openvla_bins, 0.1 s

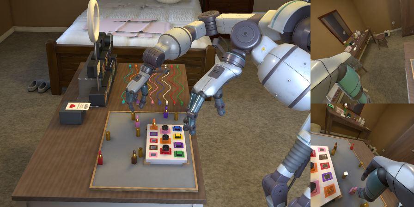R -89 15 1794, -2 89 46, -79 27 -55, 16, tips 22 32 153, 23 83 155, 8 54 93. L 146 43 1077, -1 89 46, 74 -30 60, 119, tips 22 14 152, 30 -130 154, 6 -130 154. Camera 962, 2 -89 -46

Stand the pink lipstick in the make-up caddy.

128 131 130 128 128 128 35 128 128 128 128 128 128 128 128 128 128 128 128 128 128 128 255 128 128 128 128 128 128 128 128 128
